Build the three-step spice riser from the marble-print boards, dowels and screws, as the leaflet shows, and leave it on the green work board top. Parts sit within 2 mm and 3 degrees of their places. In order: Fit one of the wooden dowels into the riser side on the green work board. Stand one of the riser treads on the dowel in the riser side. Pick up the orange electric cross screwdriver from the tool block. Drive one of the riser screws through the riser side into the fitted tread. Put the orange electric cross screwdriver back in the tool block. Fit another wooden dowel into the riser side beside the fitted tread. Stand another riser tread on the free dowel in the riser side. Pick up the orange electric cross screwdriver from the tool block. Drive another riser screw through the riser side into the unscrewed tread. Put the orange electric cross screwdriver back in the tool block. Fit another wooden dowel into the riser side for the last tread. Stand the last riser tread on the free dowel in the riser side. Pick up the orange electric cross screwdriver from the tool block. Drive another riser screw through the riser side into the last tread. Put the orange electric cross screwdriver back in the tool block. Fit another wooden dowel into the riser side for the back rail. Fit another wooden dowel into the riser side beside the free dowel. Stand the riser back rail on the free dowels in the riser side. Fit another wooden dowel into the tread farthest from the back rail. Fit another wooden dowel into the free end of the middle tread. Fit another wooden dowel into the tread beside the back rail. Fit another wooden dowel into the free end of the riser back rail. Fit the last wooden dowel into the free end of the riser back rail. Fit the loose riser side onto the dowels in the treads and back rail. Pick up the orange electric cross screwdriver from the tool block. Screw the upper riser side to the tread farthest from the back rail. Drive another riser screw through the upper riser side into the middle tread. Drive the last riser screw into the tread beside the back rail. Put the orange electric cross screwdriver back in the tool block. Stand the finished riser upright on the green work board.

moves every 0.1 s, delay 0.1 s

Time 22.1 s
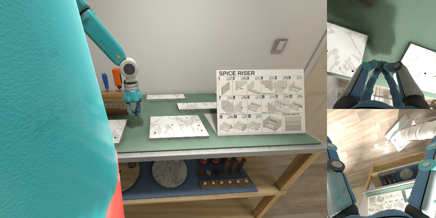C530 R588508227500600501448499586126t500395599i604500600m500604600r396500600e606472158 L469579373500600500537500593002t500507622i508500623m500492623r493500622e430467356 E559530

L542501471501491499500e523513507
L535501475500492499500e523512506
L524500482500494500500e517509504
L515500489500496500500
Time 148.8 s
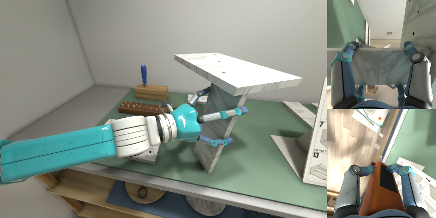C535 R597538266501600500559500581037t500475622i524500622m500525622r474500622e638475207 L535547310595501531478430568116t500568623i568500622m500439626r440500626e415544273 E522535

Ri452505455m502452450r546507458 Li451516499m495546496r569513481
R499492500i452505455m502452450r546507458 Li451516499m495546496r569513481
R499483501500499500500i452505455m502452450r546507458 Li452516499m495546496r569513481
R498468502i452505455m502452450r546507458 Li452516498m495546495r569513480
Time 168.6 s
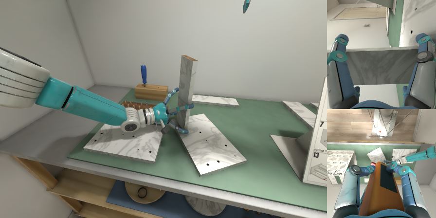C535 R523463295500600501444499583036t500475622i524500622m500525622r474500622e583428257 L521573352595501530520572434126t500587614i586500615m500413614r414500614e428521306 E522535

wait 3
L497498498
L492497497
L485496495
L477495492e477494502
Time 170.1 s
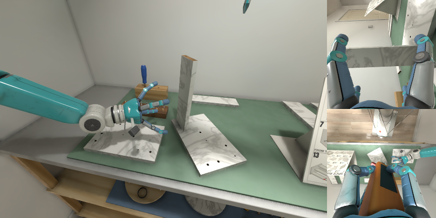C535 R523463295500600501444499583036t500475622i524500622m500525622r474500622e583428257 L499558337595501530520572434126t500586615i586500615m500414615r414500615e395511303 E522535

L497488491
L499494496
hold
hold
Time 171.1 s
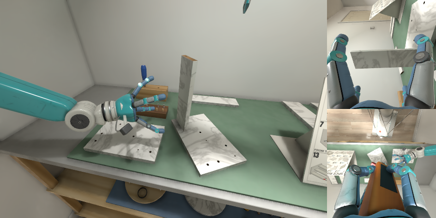C535 R523463295500600501444499583036t500475622i524500622m500525622r474500622e583428257 L497553333595501530520572434126t500586615i586500615m500414615r414500615e390508301 E522535

hold
R498497499 L499498499 B500499502
B499499507
R499498499 B498499516
B497499525
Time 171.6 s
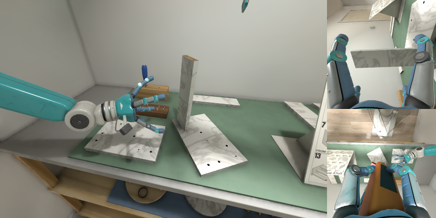C535 R523463295500600501444499583036t500475622i524500622m500525622r474500622e583428257 L496553333595501530520572434126t500586615i586500615m500414615r414500615e391508301 E522535

L498498498 B496500532
B495501540
B494502547
R499498500 B493503555
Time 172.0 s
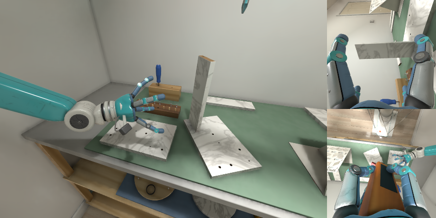C535 R523463295500600501444499583036t500475622i524500622m500525622r474500622e583428257 L496553333595501530520572434126t500586615i586500615m500414615r414500615e392508303 E522535

R499498500 L499499500 B492505562
B491507568
B491509575
R500498500 L500499500500499500500 B490510584
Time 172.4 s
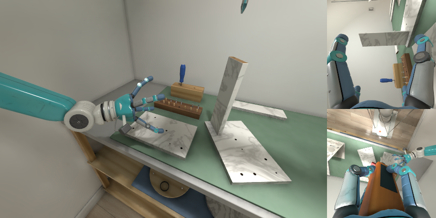C535 R522463295500600501444499583036t500475622i524500622m500525622r474500622e584428256 L496553333595501530520572434126t500586615i586500615m500414615r414500615e392508304 E522535

L499499500 B490512590
B489514595
R499498499 L499499499 B490517597
B490519600
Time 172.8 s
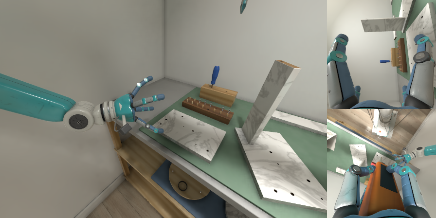C535 R522463295500600501444499583036t500475622i524500622m500525622r474500622e584428256 L496553333595501531521572434126t500586615i586500615m500414615r414500615e392508304 E522535

B491520604
L499499500 B492522605
R499497499500499500500 B494525602
B494527594
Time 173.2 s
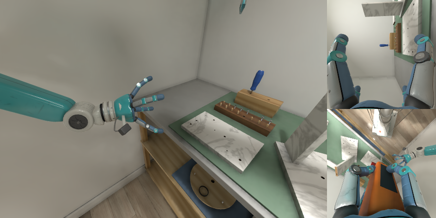C535 R522463295500600501443499582036t500475622i524500622m500525622r474500622e584428256 L495553333595501531521572434126t500586615i586500615m500414615r414500615e393508304 E522535

B495529587
B495531581
B496533570
L502498501 B496535561
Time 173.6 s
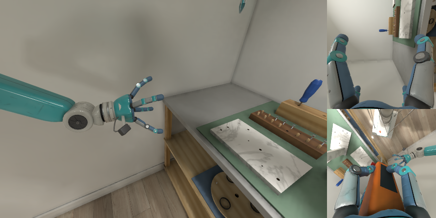C535 R522462295500600501443499582036t500475622i524500622m500525622r474500622e583428257 L495553333595501531521572434126t500586615i586500615m500414615r414500615e391508302 E522535

B497537555
R501498500 B497539541
R501498500500501500500 B497540531
B498541524
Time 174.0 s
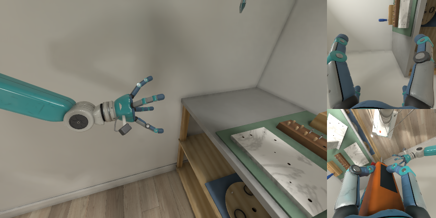C535 R522463295500600501443499582036t500475622i524500622m500525622r474500622e582428257 L496553333595501531521572434126t500586615i586500615m500414615r414500615e390508301 E522535

B499542518
L499499499 B501544503
R501498500 B507544505
L501499499500501500500 B516545513
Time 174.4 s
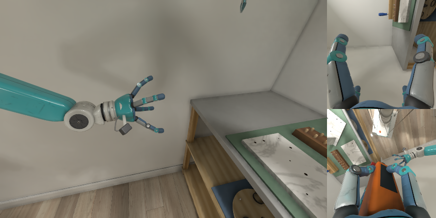C535 R522462295500600501444499583036t500475622i524500622m500525622r474500622e582428256 L496553333595501531521572434126t500586615i586500615m500414615r414500615e391508301 E522535

B526545522
L500501503500500500500 B534545533
L499500502 B541546543
R500498500 B546547549
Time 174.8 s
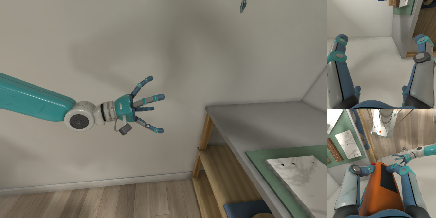C535 R522463295500600501444499583036t500475622i524500622m500525622r474500622e582428253 L496553333595501530520572434126t500586615i586500615m500414615r414500615e391508301 E522535

B546548550
B545549548
B540550539
B533552527
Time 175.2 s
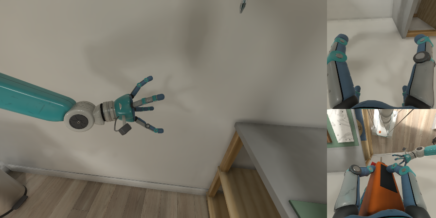C535 R522463295500600501444500583036t500475622i524500622m500525622r474500622e582428253 L496553333595501530520572434126t500586615i586500615m500414615r414500615e391508301 E522535

B523553512
B513555497
L500497496e502498503
R499497494 L500497496
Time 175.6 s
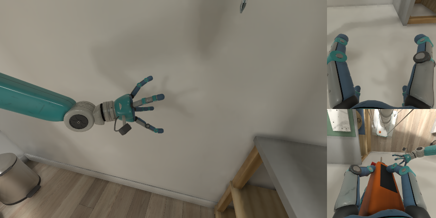C535 R522463295500600500444500583036t500475622i524500622m500525622r474500622e582428256 L496553333595501530520572434126t500586615i586500615m500414615r414500615e390508299 E522535

R501497496
hold
hold
hold
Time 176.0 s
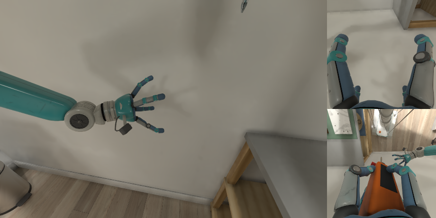C535 R522463295500600501444499583036t500475622i524500622m500525622r474500622e582428257 L496553333595501530520572434126t500586615i586500615m500414615r414500615e391507302 E522535

hold
hold
hold
hold
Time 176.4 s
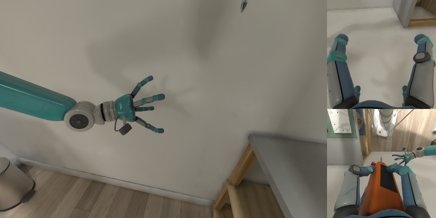C535 R522462295500600501444499583036t500475622i524500622m500525622r474500622e582428258 L496553333595501530520572434126t500586615i586500615m500414615r414500615e390507301 E522535

B500500501 E495500
E477499
R499498499 L499498500 E449497
R496498501500499500500 L494500498500499500500 E417495
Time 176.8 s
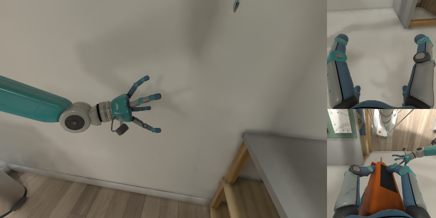C535 R519463296500600501439499580036t500475622i524500622m500525622r474500622e580428261 L490553333594501535524572435126t500586615i586500615m500414615r414500615e387507296 E519534

E388493
R500496496 L500497497 E365492
R504498500500501500500 L505498501500501500500 E350492
E344492
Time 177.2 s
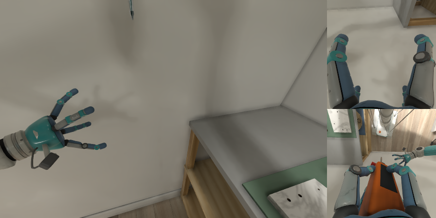C533 R485463296500600501409499542036t500475622i524500622m500525622r474500622e555429295 L442553316566501575552572454126t500586615i586500615m500414615r414500615e368508235 E491533

L500499501 E349492
R502498497 L501499499 E363492
R503497497 L502498499 E386493
E416495
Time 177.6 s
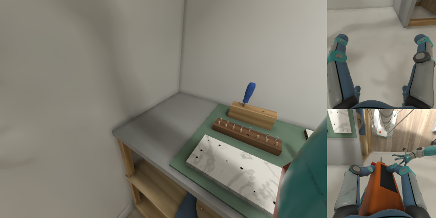C531 R447464274499600501402499480036t500475622i524500622m500525622r474500622e504429315 L401554264509501600569572493126t500586615i586500615m500414615r414500615e390509155 E454531

E450497
hold
hold
hold
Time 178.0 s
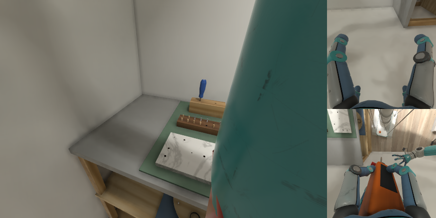C530 R438464260499600500409499458036t500475622i524500622m500525622r474500622e485430313 L396555241486501599569572509126t500586615i586500615m500414615r414500615e409509131 E441530

hold
hold
hold
R503496504498502502500
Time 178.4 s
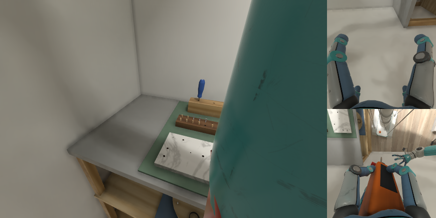C530 R438464260499600500409499458036t500475622i524500622m500525622r474500622e484430313 L395555240486501599569572509126t500586615i586500615m500414615r414500615e410509131 E441530

R504495510495505504500
R504493521491509505500
R504492532489512506500
R504493544488516507500
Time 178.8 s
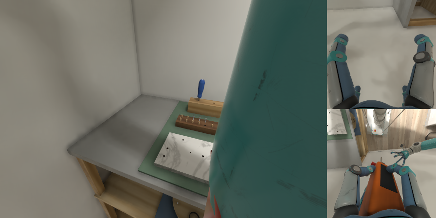C530 R438463266493599491406490467036t500475622i524500622m500525622r474500622e488431320 L395555240486501599568572509126t500586615i586500615m500414615r414500615e410509131 E441530

R506495552488518506500
R509498555489518505500e541514543
R510500555490518504500e543513537
R512502553492518502500e541512530
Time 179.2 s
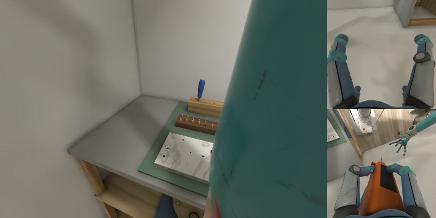C530 R440462288480595478402478495036t500475622i524500622m500525622r474500622e503437339 L395555240486501599569572509126t500586615i586500615m500414615r414500615e410509131 E441530

R514503550494517501500
R517505550494517501500
R519507552494518501500
R523510551495518500500
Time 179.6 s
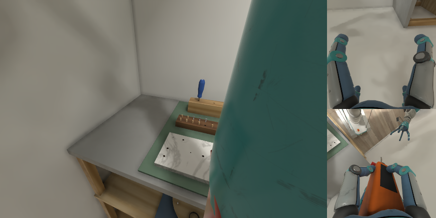C530 R446465311471592474406477524036t500475622i524500622m500525622r474500622e521442351 L395555240486501599569572509126t500586615i586500615m500414615r414500615e410509131 E441530

R525511550496518500500
R526512546496517499500e544506507
R527512544496517498500
R529513544497518498500
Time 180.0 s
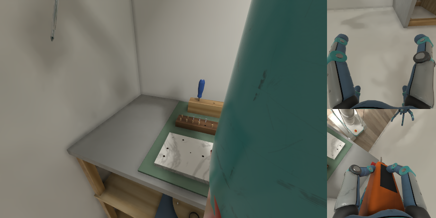C530 R456471333465591476415481549036t500475622i523500622m500525622r474500622e540447356 L395555240486501599568572509126t500586615i586500615m500414615r414500615e410509131 E441530

R531515544497518498500
R534517542496518497500
R536518538496518496500
R537518535497518496500
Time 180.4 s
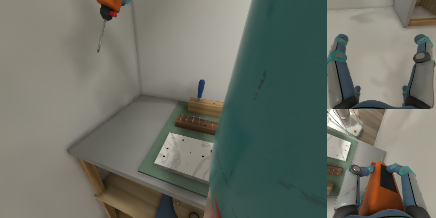C530 R470479352463591481431487572036t500475622i523500622m500525622r474500622e558449356 L395555240486501599568572509126t500586615i586500615m500414615r414500615e410509131 E441530

R537518533498517496500
R539519533497517495500
R541520533497518495500
R543521531497518495500
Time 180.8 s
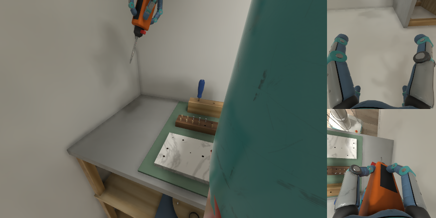C530 R486488367465592486452495588036t500475622i523500622m500525622r474500622e572449351 L395555240486501599568572509126t500586615i586500615m500414615r414500615e410509131 E441530

R545521527497518494500
R544521523497517494500
R544521521497517494500
R546522520497517493500
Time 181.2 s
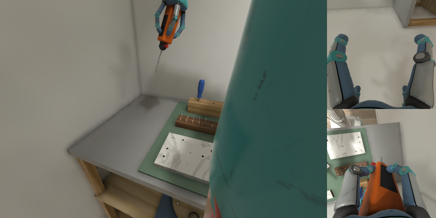C530 R505498379469595490477503597036t500475622i524500622m500525622r474500622e582447345 L395555240486501599568572509126t500586615i586500615m500414615r414500615e410509131 E441530

R547522520497517493500e514498489
R549523518497518493500
R549523516498518493500
R548523513498517493500
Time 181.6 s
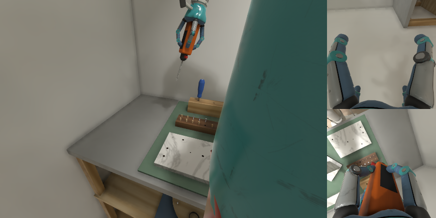C530 R526509387477597493504508600036t500475622i524500622m500525622r474500622e588445340 L395555240486501599568572509126t500586615i586500615m500414615r414500615e410509131 E441530

R546522512498516493500
R546522511498516492500
R549523513499517492500
R549524514500518492500
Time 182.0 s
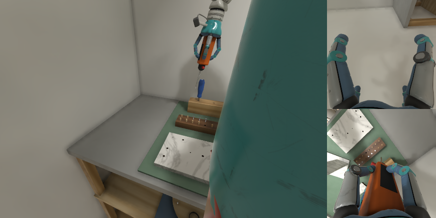C530 R547520393486599494529510595036t500475622i524500622m500525622r474500622e591443337 L395555240486501599568572509126t500586615i586500615m500414615r414500615e410509131 E441530

R546524515500518491500
R540522517501516492500
R532518518503513494500
R523513515503510495500
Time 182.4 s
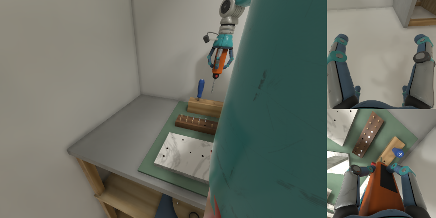C530 R566531400496600497553504585036t500475622i524500622m500525622r474500622e590445339 L395554240486501599568572509126t500586615i586500615m500414615r414500615e410509131 E441530

R515508510502507496500
R507502504
hold
hold
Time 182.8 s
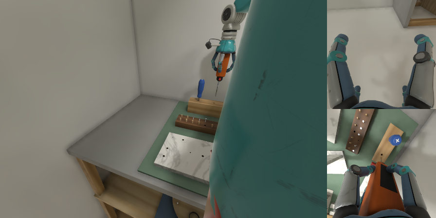C530 R571535404501600500560500580036t500475622i524500622m500525622r474500622e588447342 L395554240485501599568572509126t500586615i586500615m500414615r414500615e410509131 E441530

hold
hold
R500500500
R500503501
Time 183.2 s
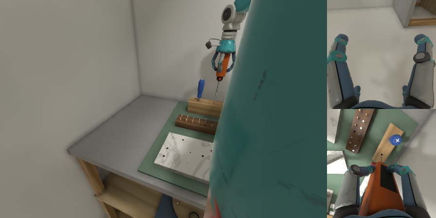C530 R571535404501600500560500580036t500475622i524500622m500525622r474500622e588447342 L395554240485501599568572509126t500586615i586500615m500414615r414500615e410509131 E441530

R500508501
R500512501500501500500
R500515501
R501515501
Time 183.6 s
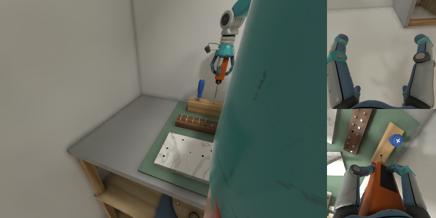C530 R571540405501600500560500580036t500475622i524500622m500525622r474500622e587449343 L395555240485501599568572509126t500586615i586500615m500414615r414500615e410509131 E441530

R501511501
R501505500
R500501499
hold
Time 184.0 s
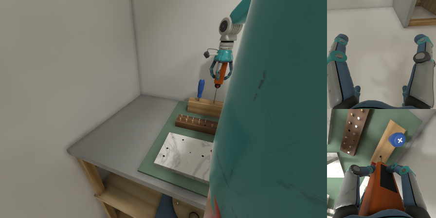C530 R571545405501600500560500580036t500475622i524500622m500525622r474500622e585451345 L395554240486501599568572509126t500586615i586500615m500414615r414500615e410509131 E441530

hold
hold
hold
R501499499
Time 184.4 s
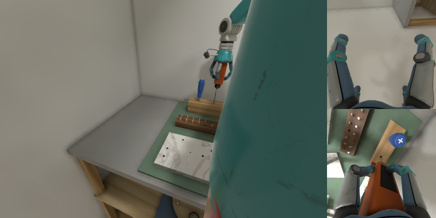C530 R571545405501600500560500580036t500475622i524500622m500525622r474500622e585451345 L395554240485501599568572509126t500586615i586500615m500414615r414500615e410509131 E441530

R501501499499500501500
R501502499
R501503499500500500500
R500503499
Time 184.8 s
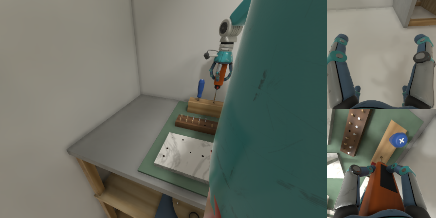C530 R572546405500600499560501580036t500475622i524500622m500525622r474500622e585452346 L395554240485501599568572509126t500586615i586500615m500414615r414500615e410509131 E441530

R500504499
R500504500
R500503500
R500503500
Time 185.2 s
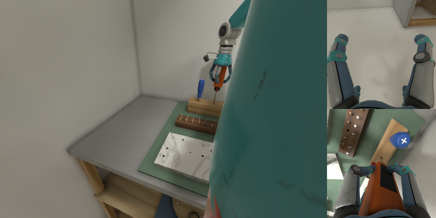C530 R571549405500600499560501580036t500475622i524500622m500525622r474500622e584453347 L395554240485501599568572509126t500586615i586500615m500414615r414500615e410509131 E441530

R501503499
R501502499
hold
hold
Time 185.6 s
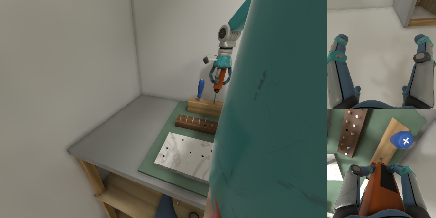C530 R572551405500600499560501580036t500475622i524500622m500525622r474500622e583454347 L395554240485501599568572509126t500586615i586500615m500414615r414500615e410509131 E441530

hold
R500502500
R500507500
R500513499
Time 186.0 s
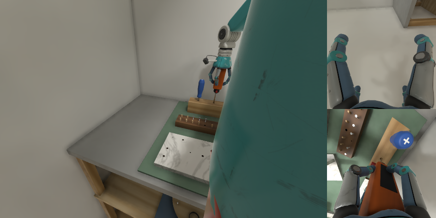C530 R571552405500600499560501580036t500475622i524500622m500525622r474500622e583454348 L395554240485501599568572509126t500586615i586500615m500414615r414500615e410509131 E441530

R500517499
R501516500
R501512500
R500506500
